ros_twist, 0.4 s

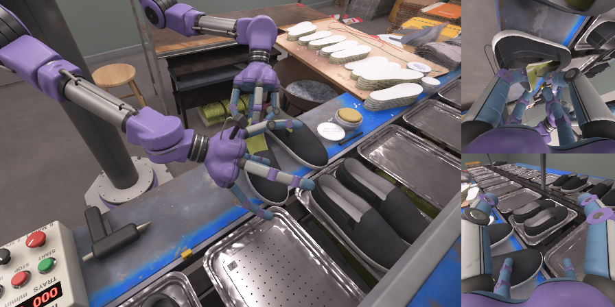R 866 70 152, 77 54 -34, 17 -68 -71, 195, tips 0 -110 179, 110 0 179, 0 110 179, -109 -1 179. L 705 199 116, 34 -57 -75, 81 58 -8, 33, tips 0 26 179, 26 0 179, 0 -26 179, -25 0 179. Camera 966 -258 564, -40 54 -74, 79 61 1

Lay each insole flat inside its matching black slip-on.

right_twist: {linear: {x: 0.000, y: 0.000, z: 0.000}, angular: {x: 0.00, y: 0.00, z: 0.00}}
right_gripper: {position: 0.195}
right_thumb: {thumb_x: 0.000, thumb_y: 0.000, thumb_z: 0.000}
right_index: {index_x: 0.000, index_y: 0.000, index_z: 0.000}
right_middle: {middle_x: 0.000, middle_y: 0.000, middle_z: 0.000}
right_ring: {ring_x: -0.002, ring_y: 0.003, ring_z: -0.001}
left_twist: {linear: {x: -0.060, y: 0.041, z: 0.087}, angular: {x: 0.00, y: 0.00, z: 0.00}}
left_gripper: {position: 0.033}
left_thumb: {thumb_x: 0.000, thumb_y: 0.000, thumb_z: 0.000}
left_index: {index_x: 0.000, index_y: 0.000, index_z: 0.000}
left_middle: {middle_x: 0.000, middle_y: 0.000, middle_z: 0.000}
left_ring: {ring_x: 0.000, ring_y: 0.000, ring_z: 0.000}
